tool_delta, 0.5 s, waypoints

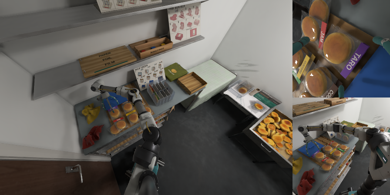R -372 958 492, 26 86 -43, -44 51 74, 166, tips 0 -89 199, 78 45 200, -78 45 199. Base. Head -68 56. Camera 1054, 0 84 55, 100 0 0

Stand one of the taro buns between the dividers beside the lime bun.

R498510517500500501488t500509500i494496500m508496500 B500500500 E501500
